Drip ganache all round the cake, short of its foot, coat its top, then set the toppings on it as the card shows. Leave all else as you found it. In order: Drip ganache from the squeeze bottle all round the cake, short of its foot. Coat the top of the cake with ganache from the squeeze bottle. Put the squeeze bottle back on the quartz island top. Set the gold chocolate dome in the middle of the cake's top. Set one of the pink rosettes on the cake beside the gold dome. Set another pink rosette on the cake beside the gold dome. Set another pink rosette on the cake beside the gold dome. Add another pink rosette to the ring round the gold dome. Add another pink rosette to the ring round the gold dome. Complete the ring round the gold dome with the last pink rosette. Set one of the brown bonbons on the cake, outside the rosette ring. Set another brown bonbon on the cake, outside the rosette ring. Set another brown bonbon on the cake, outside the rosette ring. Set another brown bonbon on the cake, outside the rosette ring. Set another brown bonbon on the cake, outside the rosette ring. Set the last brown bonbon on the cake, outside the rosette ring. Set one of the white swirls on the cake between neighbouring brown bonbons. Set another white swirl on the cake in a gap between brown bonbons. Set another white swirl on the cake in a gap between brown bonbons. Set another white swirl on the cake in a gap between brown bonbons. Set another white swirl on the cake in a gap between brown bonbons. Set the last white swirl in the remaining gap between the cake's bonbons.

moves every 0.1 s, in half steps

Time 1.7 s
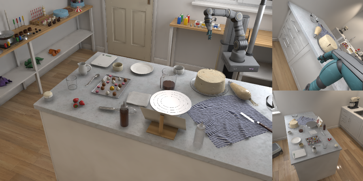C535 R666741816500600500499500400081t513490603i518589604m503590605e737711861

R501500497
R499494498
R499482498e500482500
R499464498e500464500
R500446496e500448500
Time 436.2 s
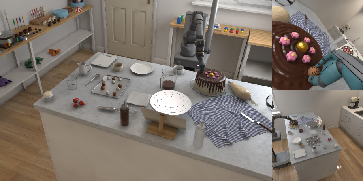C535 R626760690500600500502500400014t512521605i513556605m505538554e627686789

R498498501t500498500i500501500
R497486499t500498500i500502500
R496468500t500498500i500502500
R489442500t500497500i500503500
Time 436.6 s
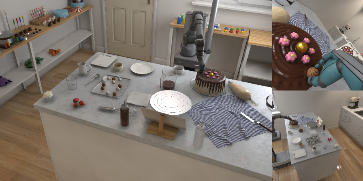C535 R626759690500600500502500400017t512519605i512559605m505538554e627686790

R477420502500502500500i500503500m500499504
R447410504500510500500m500499506
R415414505500518500500i500502500m500499506
R386426509500524500500m500500505
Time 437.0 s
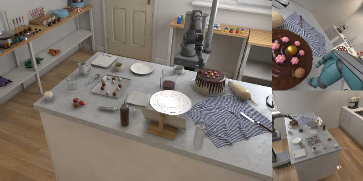C535 R620746690500600500498500400020t512516605i512562605m505536559e626685793

R369438510500530500500
R362450509500534500500
R357458509500536500500m500500501
R355464510500536500500
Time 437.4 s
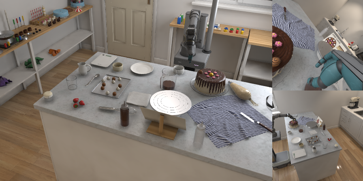C535 R600737691500600500481500402021t512516605i512563605m505537562e622685793

R355468510500536500500
R360472510500532500500
R371478509501528502500
R390484509501520502500
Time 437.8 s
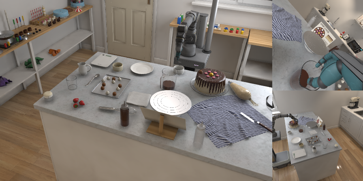C535 R578733693501600500464500407021t512516605i512563605m505536562e619687789

R417488506500514500500
R447492504
hold
hold
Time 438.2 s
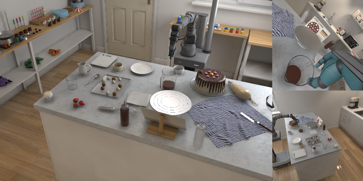C535 R567731694501600500458501409021t512516605i512563605m505536562e615689786

hold
R498500501
hold
hold
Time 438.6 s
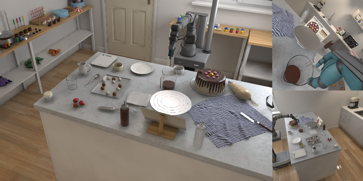C535 R567731694501600500458500409021t512516605i512563605m505536562e615689786

B501495500
B501487500
B502477500
B503467500
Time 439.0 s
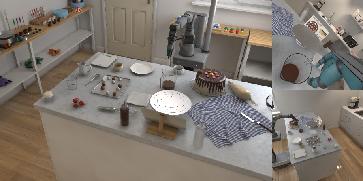C535 R563731695500600500458500409021t512516605i512563605m505536562e611689787

B505458500
B506451499
B506445499
B506440500
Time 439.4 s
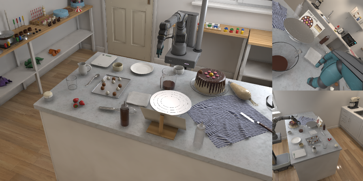C535 R543731701501600500458500409021t512516605i512563605m505536562e591689793

B507435500
B508432499
B508430499
B507430500
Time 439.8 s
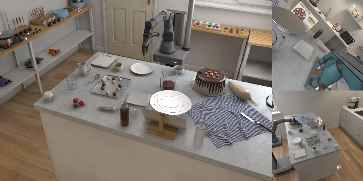C535 R515731709501600500458500409021t512516605i512563605m505536562e563689801

B507431500
B507433500
B507437499
B506443499
